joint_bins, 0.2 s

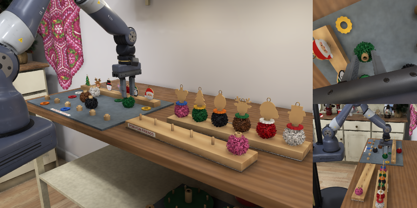R joints 12 47 81 0 53 -83, 542 -103 67, -1 0 -100, -94 34 1, 30. Torso joints 518. Base. Camera -386 -686 348, 86 42 -29, 43 -90 -3

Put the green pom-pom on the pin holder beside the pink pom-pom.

128 128 128 128 128 128 60 128 128 128 128
